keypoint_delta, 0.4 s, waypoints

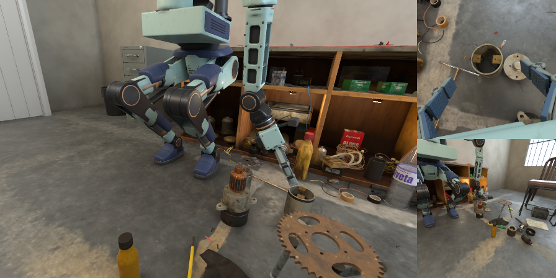R 291 312 578, 53 84 -10, -19 1 -98, 126. Camera 477, 2 34 94, 100 -5 0

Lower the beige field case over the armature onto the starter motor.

R506513499500500499500499499
